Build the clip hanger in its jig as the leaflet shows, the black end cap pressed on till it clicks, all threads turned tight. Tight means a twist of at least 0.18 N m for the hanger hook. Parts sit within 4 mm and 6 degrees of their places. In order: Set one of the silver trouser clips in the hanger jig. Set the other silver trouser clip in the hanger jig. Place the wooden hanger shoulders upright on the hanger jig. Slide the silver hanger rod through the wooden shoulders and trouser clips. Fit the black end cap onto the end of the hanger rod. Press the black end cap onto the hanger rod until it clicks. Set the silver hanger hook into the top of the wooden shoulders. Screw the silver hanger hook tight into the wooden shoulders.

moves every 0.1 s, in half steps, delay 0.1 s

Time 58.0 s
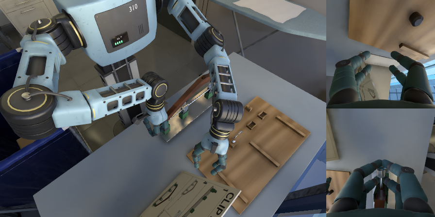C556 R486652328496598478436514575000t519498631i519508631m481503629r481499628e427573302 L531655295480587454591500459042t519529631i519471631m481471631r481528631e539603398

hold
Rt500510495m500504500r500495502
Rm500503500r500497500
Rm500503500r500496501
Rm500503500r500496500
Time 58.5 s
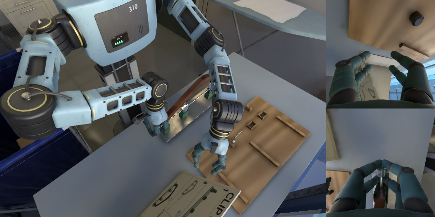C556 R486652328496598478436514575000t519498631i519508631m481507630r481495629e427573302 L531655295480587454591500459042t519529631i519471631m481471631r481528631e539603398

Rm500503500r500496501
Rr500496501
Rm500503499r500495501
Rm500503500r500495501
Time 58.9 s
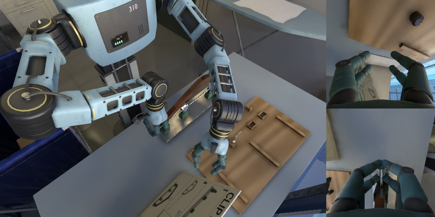C556 R486652328496598478436514575000t519498631i519508631m481510630r481491630e427573302 L531655296480587454591500459042t519529631i519471631m481471631r481528631e539603398

Rm500505501r500495501
Rm500506502r500495501
Rm500506501r500495500
Rm500505501r500495501
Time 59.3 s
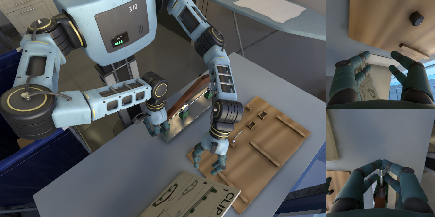C556 R486652328496598478436514575000t519498631i519508631m481515631r481486631e427573302 L531655296480587454591500459042t519529631i519471631m481471631r481528631e539603398

Rm500505500r500495500
Rm500505500r500495500
Rm500505500r500495500
Rm500505500r500495500
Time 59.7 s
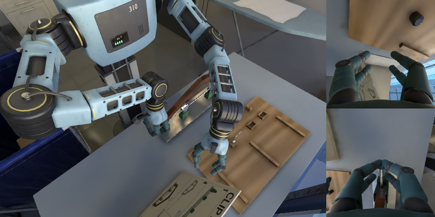C556 R486652328496598478436514575000t519498631i519508631m481520631r481481631e427573302 L531655295480587454591500459042t519529631i519471631m481471631r481528631e539603398

R498500500m500506501r500494501
Rm500506500r500494500
Rm500505500r500494500
Rm500505500r500495500
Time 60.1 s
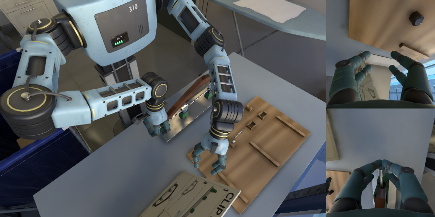C556 R486652328496598478436514575000t519498631i519508631m481526632r481475631e427573302 L531655296480587454591500459042t519529631i519471631m481471631r481528631e539603398

Rm500505500r500495500
Rm500505500r500495500
Rm500505500r500495500 L513494508504496499500
Rm500505500r500495500 L536486518510488498500
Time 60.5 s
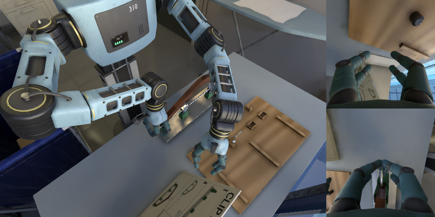C556 R486652328496598478436514575000t519498631i519508631m481532631r481468631e427573302 L531655296480587454591500459042t519529631i519471631m481471631r481528631e539603397

Rm500504500r500495500 L561484527519480495500
L580492532523476493500
L580502532526476492500
L567512528521478493500
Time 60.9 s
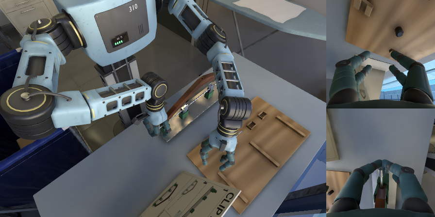C556 R486652328496598478436514575000t519498631i519508631m481536631r481463631e427573302 L542653300487592463595501470042t519529631i519471631m481471631r481528631e541598397

L543512521515484494500
L523506512
hold
hold
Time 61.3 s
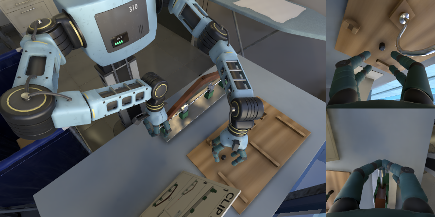C556 R486652328496598478436514575000t519498631i519508631m481536631r481463631e427573302 L550655303493595470598501478042t519529631i519471631m481471631r481528631e540597395

L499500504
hold
hold
hold
L498510502t500495500i500505500m500506500r500494500
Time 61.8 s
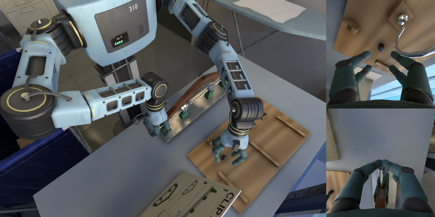C556 R486652328496598478436514575000t519498631i519508631m481536631r481463631e427573302 L550656303493595470598500479042t519529631i519471631m481471631r481528631e540597395

L500522500
L500530498t500495500i500505500m500506500
L500530498t500495500i500505500m500506500r500494500
L498524498t500495500i500505500m500506500r500494500
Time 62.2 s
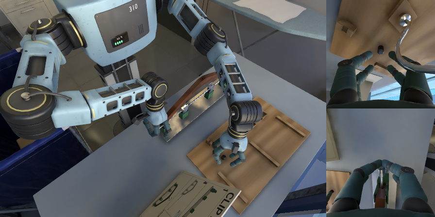C556 R486652328496598478436514575000t519498631i519508631m481536631r481463631e427573302 L551660302493595470598500479032t519524631i519476631m481477631r481523631e538597394

L498516500t500495500i500505500m500506500r500494500
L498508502t500495500i500505500m500506500r500494500
Lt500495500i500505500m500506500r500494500
Lt500495500i500505500m500506500r500494500
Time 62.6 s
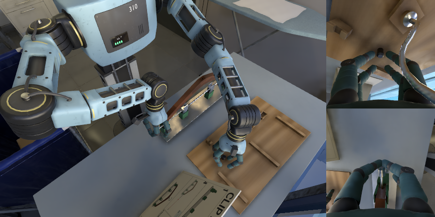C556 R486652328496598478436514575000t519498631i519508631m481536631r481463631e427573302 L551663301493595470598500479020t519518631i519481631m481484631r481516631e535597392

Lt500495500i500505500m500506500r500494500
Lt500495500i500505500m500506500r500494500
Lt500501500i500501500m500506500r500494500
Lt500501500m500506500r500494500
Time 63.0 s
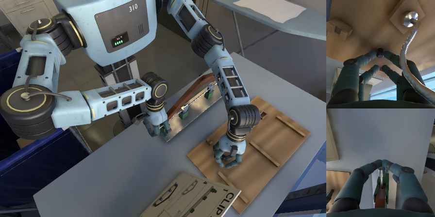C556 R486652328496598478436514575000t519498631i519508631m481536631r481463631e427573302 L550663301493595470598500479013t519513631i519484632m481491632r481509631e535597392

Lt500496499i500506498m500504498r500496498
Lt500491497i500512495m500509495r500492495
Lt500487495i500517493m500514492r500486492
Li500518492m500514492r500486492
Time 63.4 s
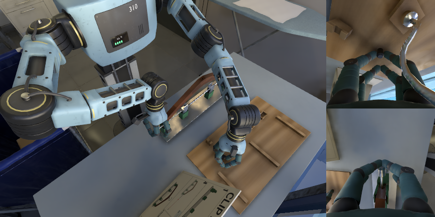C556 R486652328496598478436514575000t519498631i519508631m481536631r481463631e427573302 L551663301493595470598500479010t519512631i519486631m481494630r481506630e535597392

hold
hold
L499498506
hold
hold
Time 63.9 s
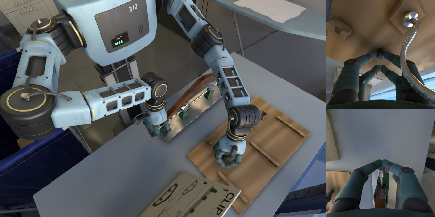C556 R486652328496598478436514575000t519498631i519508631m481536631r481463631e427573302 L551663301493595470598500479010t519512631i519486631m481495630r481506630e535597392

hold
L497462504500498500500
L495424503500496500500
L497390506498492502500
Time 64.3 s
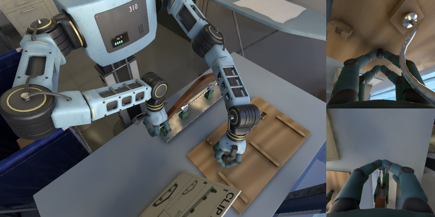C556 R486652328496598479436514575000t519498631i519508631m481536631r481463631e427573302 L550659301493595470598500479010t519512631i519486631m481495630r481506630e538596393

L494378513497488504500
L492382539497478510500e558488545
L490392567496468514500
L490408596493458519500
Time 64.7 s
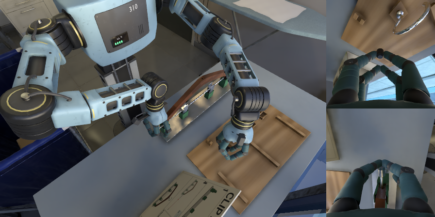C556 R486652328496598479436514575000t519498631i519508631m481536631r481463631e427573302 L550642303494594468599502486010t519512631i519486631m481495630r481505630e545593398

L489418610493452521500
L488426618492450525500
L488428618494450525500
L492434618496450528500
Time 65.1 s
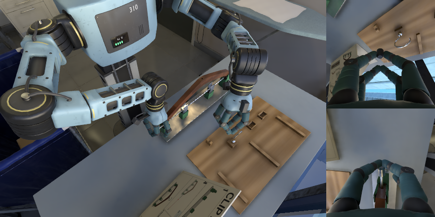C556 R486652328496598479436514575000t519498631i519508631m481536631r481463631e427573302 L548626321493592461598513514010t519512631i519486631m481495630r481505630e558596416

L498440619496448530500
L512452623497448534500
L525466627499448536500
L539484627502450541500
